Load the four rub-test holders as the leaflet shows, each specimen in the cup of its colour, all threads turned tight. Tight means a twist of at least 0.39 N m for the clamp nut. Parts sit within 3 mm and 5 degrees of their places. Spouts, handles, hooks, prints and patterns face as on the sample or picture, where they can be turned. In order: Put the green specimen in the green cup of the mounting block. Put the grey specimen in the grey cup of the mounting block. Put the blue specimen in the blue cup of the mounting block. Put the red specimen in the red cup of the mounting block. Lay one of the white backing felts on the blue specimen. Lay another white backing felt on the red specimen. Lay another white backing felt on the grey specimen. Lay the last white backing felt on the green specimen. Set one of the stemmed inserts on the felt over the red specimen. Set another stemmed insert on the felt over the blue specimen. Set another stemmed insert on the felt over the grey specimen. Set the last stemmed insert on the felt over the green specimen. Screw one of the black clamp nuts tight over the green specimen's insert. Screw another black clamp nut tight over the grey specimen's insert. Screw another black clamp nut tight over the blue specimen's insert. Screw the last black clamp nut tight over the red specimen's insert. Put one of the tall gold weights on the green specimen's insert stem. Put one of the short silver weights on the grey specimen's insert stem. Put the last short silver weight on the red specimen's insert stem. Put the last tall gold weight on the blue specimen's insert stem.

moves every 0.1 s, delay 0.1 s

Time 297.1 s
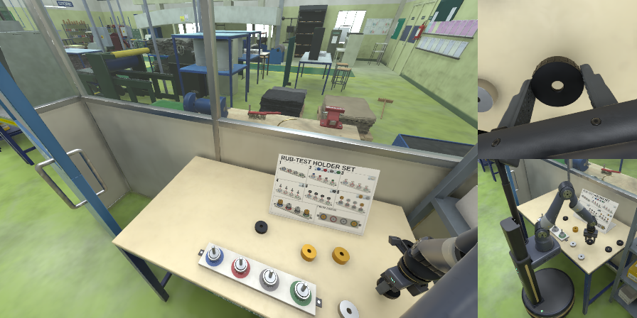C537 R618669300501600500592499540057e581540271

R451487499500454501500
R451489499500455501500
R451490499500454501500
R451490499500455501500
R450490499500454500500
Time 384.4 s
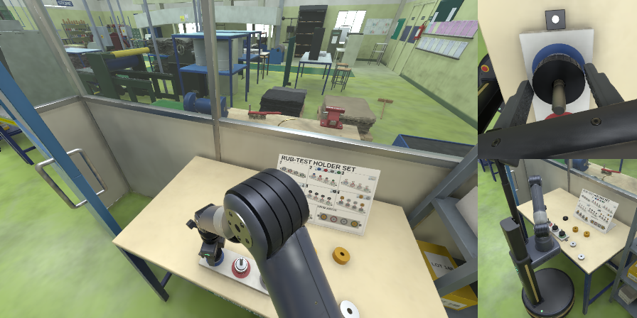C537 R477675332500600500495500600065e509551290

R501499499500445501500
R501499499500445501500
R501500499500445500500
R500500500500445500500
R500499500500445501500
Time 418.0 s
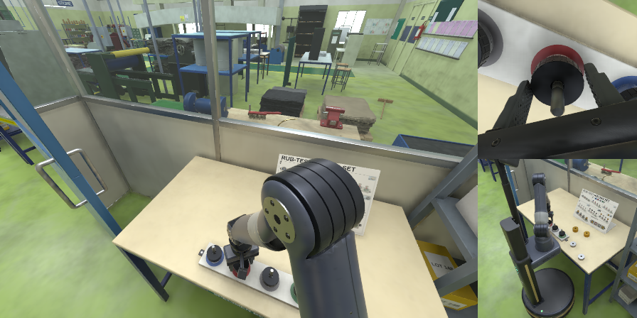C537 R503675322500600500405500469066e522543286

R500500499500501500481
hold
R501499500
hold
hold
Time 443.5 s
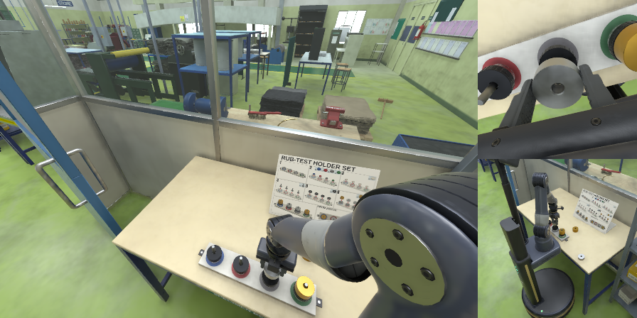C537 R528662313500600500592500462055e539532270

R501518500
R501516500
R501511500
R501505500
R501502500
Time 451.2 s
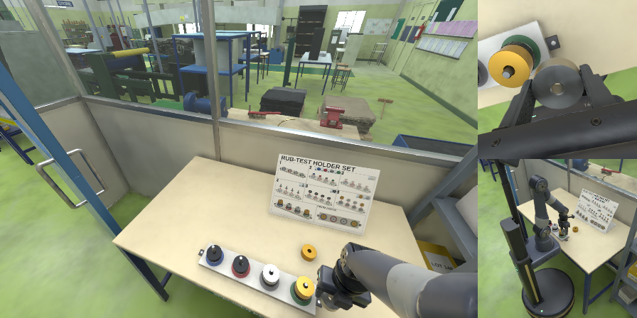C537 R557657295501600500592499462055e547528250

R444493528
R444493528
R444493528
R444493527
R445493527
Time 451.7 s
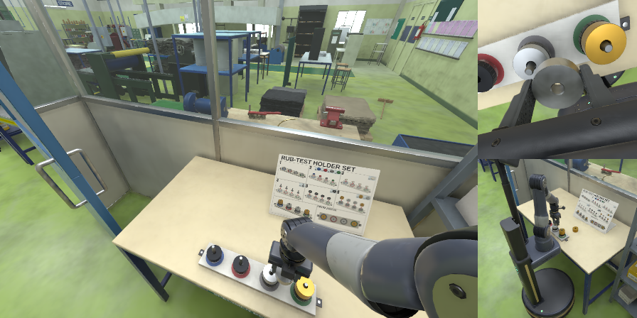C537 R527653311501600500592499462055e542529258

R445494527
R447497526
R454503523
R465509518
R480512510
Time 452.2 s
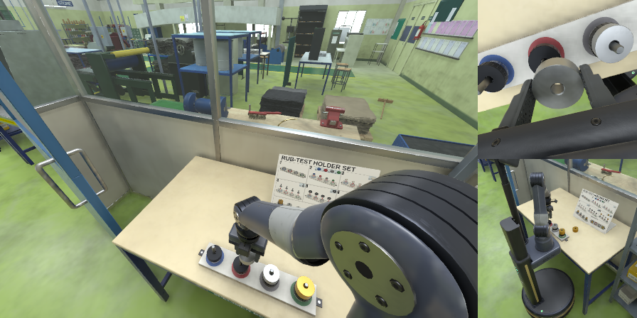C537 R505654322501600500592499462055e530534271

R493512504
R499507501
hold
hold
hold
hold
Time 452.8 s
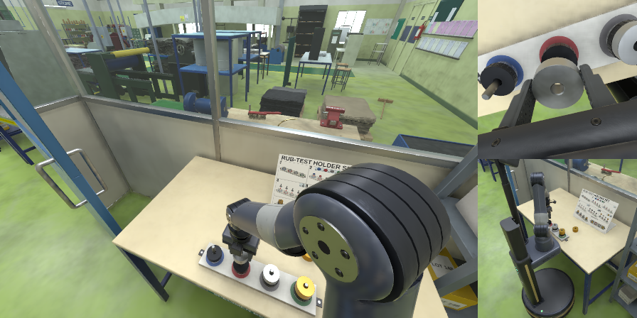C537 R502658323500600500592500462055e528536274

hold
R502498499
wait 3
R501500499
R502502498
R502502498
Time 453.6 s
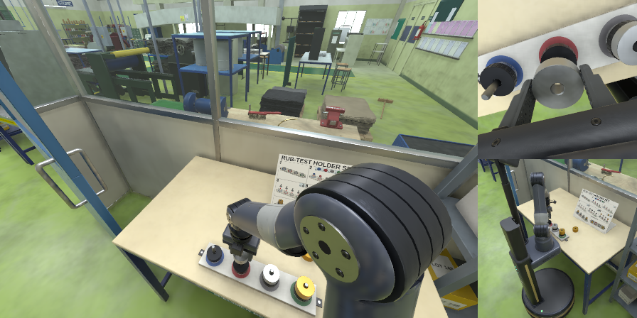C537 R503658323500600500592500462055e528536275

R501503499
R500504499
R501506499
R501511499
R501516499
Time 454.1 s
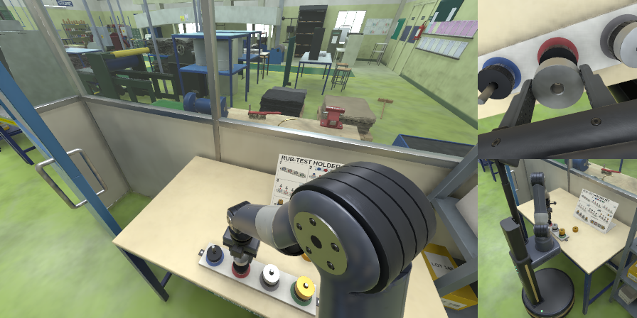C537 R503662323500600500592500462056e527537278

R501519500
R501517500
R502510500
R501505500
R501502500
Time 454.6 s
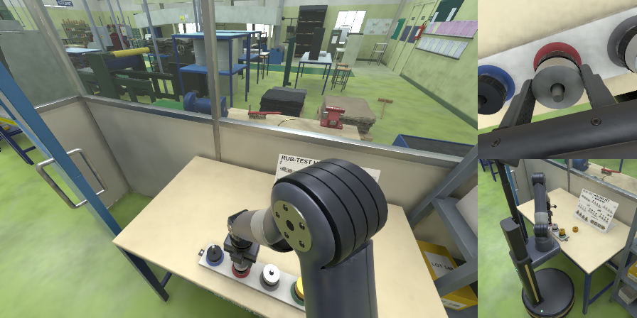C537 R503670323500600500592500462055e524541283

hold
R501499500
hold
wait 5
R501499500500500500513
hold
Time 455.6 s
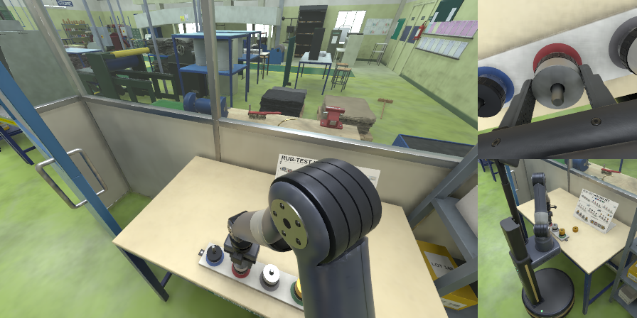C537 R503671323500600500592500462061e523541284

R501500499
hold
R501495499
R501485499
R505474500
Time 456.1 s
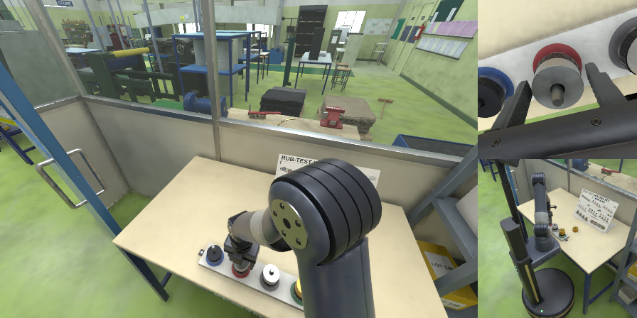C537 R503670323500600500592500462068e525540281

R514466502
R528468505
R545484508
R557500511
R560512511
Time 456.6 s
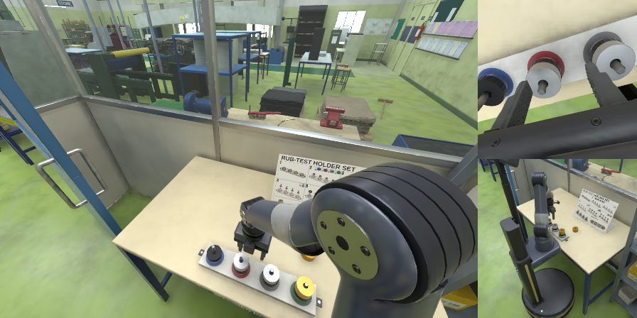C537 R518657326500600500592500462068e536534275

R560518511
R559519511
R560520511
R559520510
R555518510
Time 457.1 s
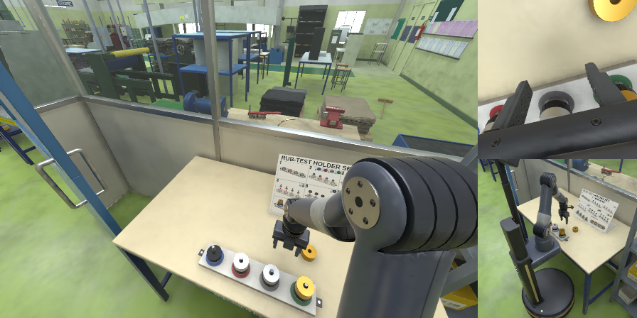C537 R550667331499600500592500462068e549539285

R548516508
R536512507
R525509504
R515505502
R507502500
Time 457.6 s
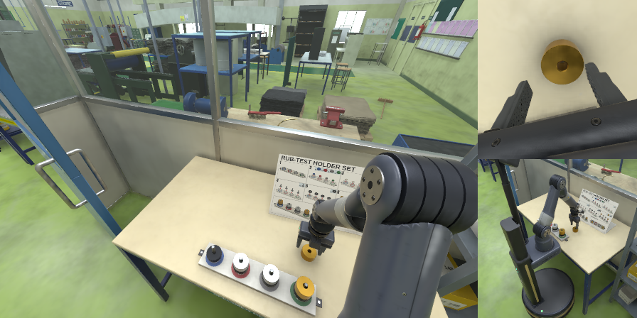C537 R571674334500600500592500462068e559544292

hold
hold
hold
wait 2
R499499499
hold
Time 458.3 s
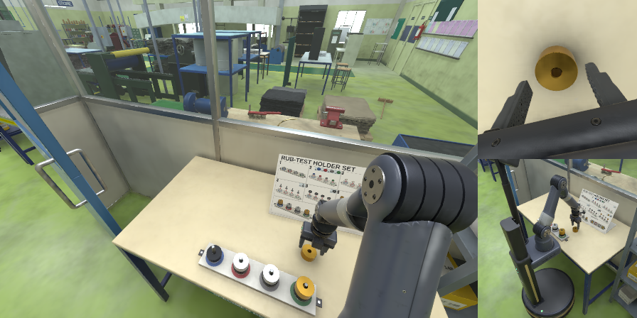C537 R571674334500600500592500462068e559544292

hold
hold
R501506501
R501512501
R501514501
R501514500
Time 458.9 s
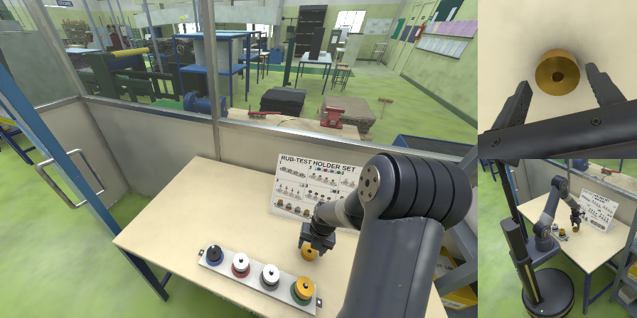C537 R571678335500600500592500462068e560546295

R500514499
R500513498
R500509499
R500505499
hold
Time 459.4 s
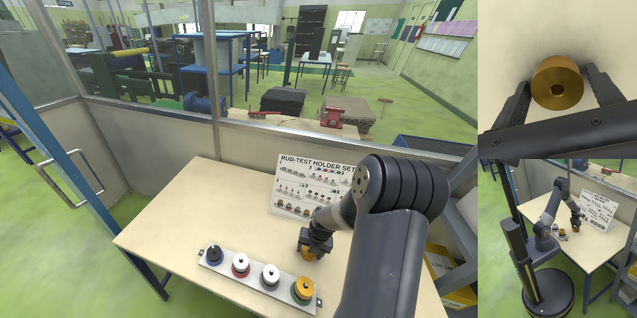C537 R571684335500600500592500462068e561550299

hold
R501499500500500500478
hold
R500500499
hold
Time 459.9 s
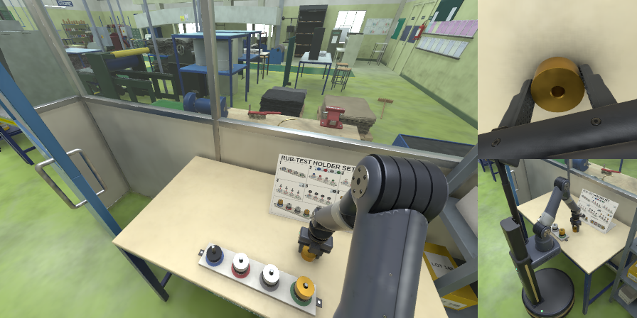C537 R572684335500600500592500462056e561550299

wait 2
R498490499
R493480499
R480474499
R466473498
R454475498
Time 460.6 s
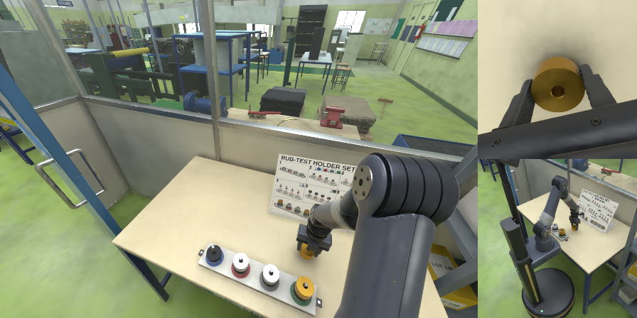C538 R565677335500600500592499462056e554544293

R447480497
R445484497
R445485497
R444485498
R444486497
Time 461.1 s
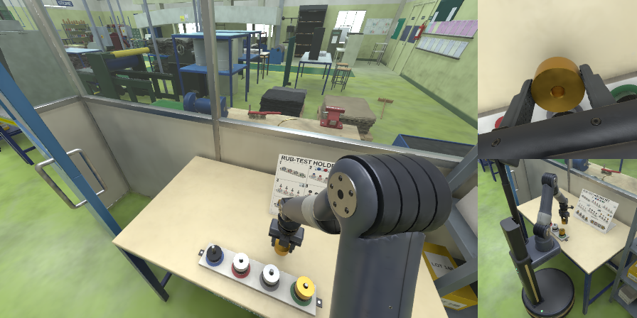C537 R536667334501600500592499462056e539539286

R444485498
R444485498
R444485498
R443486497
R443486497
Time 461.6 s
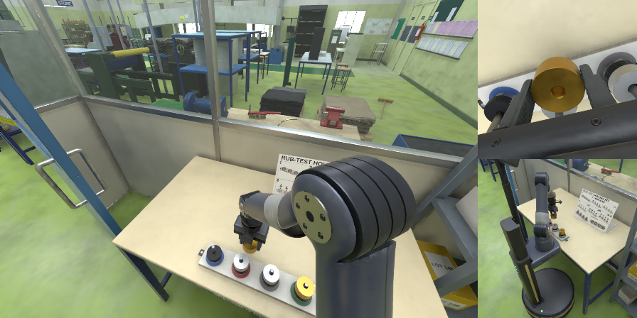C537 R502660334501600500592499462056e526539282

R445487498
R453489499
R462493499
R475498499
R487502499
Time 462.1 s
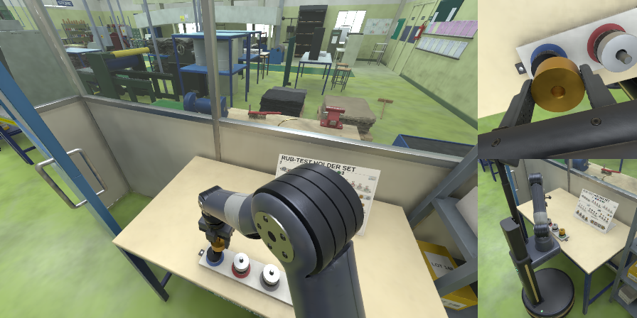C537 R479656333500600500592500462056e516543282

R495501500
R499499500
hold
hold
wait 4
R502499499
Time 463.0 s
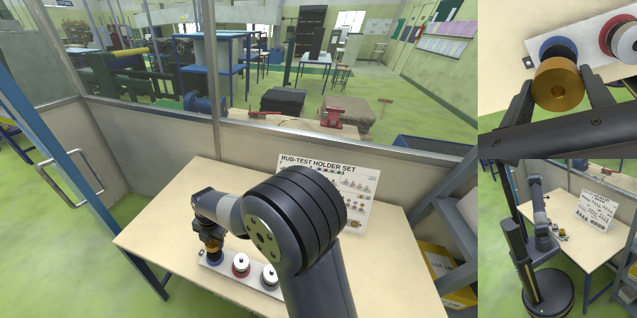C537 R477657334500600500592500462056e515543282

R502500498
R502502498
R501502499
R501504499
R501505499
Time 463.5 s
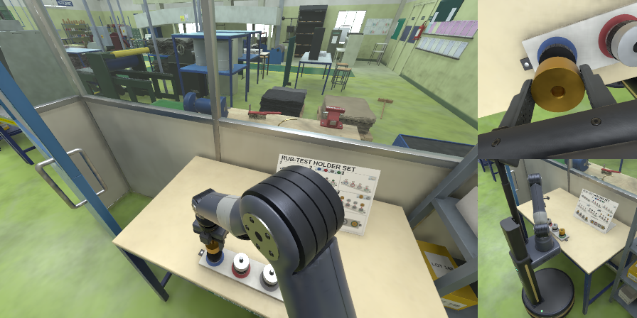C537 R478660333500600500592500462056e515544283

R501510499
R501514500
R501516500
R501514500
R501509500
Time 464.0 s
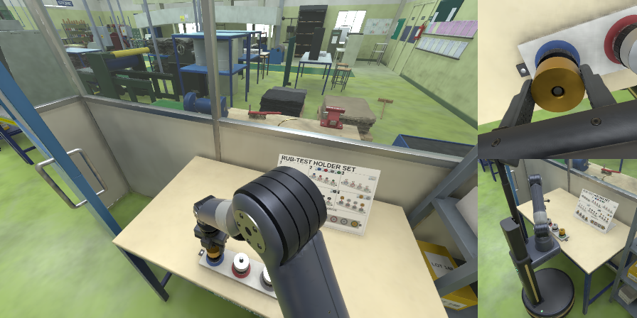C537 R478668333500600500592500462056e512548287

R501504499
R501501499
R501500500
R501499500
hold
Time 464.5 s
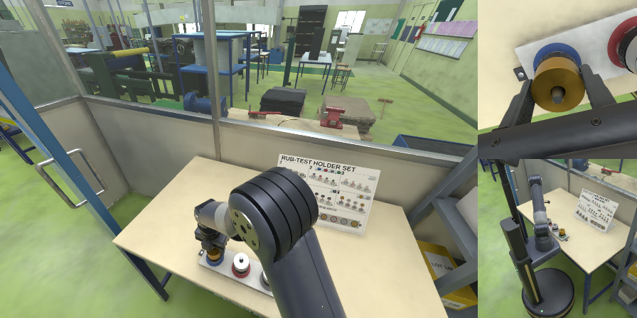C537 R478670333500600500592500462056e511549288

hold
R501500500500500500512
hold
hold
hold
R501494499
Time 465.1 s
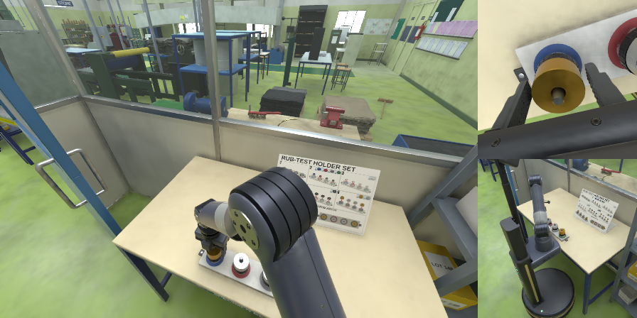C537 R478670334500600500592500462068e511549288

R501486499
R501476499
R500468499
R500463499
R501459499
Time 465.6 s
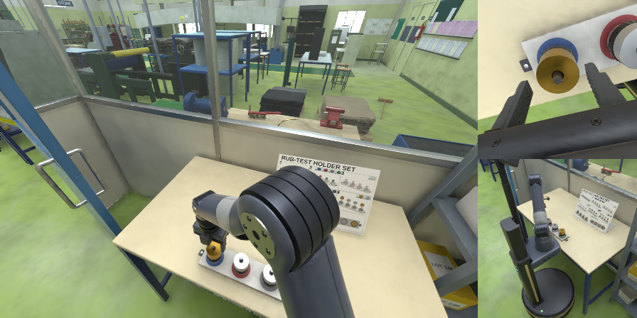C537 R477657333500600500592500462068e515543282

R501460500
R501466500
R501474499
R500481500
R500489500
